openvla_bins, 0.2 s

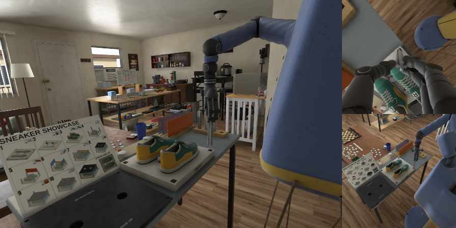R 211 21 996, 5 98 22, 15 21 -97, 14, tips 0 -19 176, 15 19 178, -15 16 178. Base. Camera 476, -4 -97 -23

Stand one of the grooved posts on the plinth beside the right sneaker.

129 138 131 128 128 128 0 128 128 128 128 128 128 128 128 128 128 128 128
